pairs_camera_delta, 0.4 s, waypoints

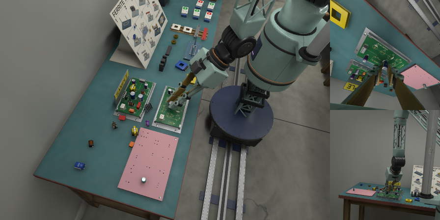R 36 -35 877, -59 56 57, 25 81 -53, 20. Base. Camera 772, 7 -55 -84

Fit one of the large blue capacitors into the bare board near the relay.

position x=+1 y=+0 z=+2 rotation rx=-0.2 ry=+0.9 rz=-0.6 grip=-20 | base forward=+0 left=+1 turn_left=+0.0
